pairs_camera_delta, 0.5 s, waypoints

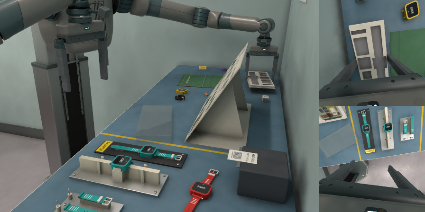R -212 -73 853, 0 93 38, -60 30 -74, 128. L 510 -143 1494, 0 93 37, -98 -7 18, 116. Base. Camera 472, -1 -93 -38

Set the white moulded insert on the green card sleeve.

R: position x=+0 y=+0 z=+0 rotation rx=+0.0 ry=+0.0 rz=-0.1 | L: position x=-50 y=-66 z=-49 grip=-6 | base forward=+0 left=+0 turn_left=+0.0
